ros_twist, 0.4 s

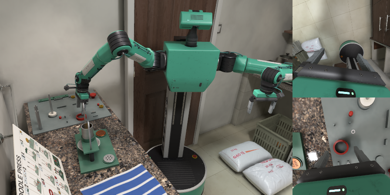R 226 -692 71, 7 -15 -99, -88 -47 1, 83. L 448 317 188, 0 0 -100, 0 -100 0, 110. Base. Camera 1448 -392 814, -88 7 -47, 7 100 3

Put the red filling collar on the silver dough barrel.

right_twist: {linear: {x: -0.003, y: 0.001, z: -0.022}, angular: {x: 0.00, y: 0.00, z: 0.00}}
right_gripper: {position: 0.083}
left_twist: {linear: {x: 0.000, y: 0.000, z: 0.000}, angular: {x: 0.00, y: 0.00, z: 0.00}}
left_gripper: {position: 0.110}
cmd_vel: {linear: {x: 0.000, y: 0.000}, angular: {z: 0.000}}
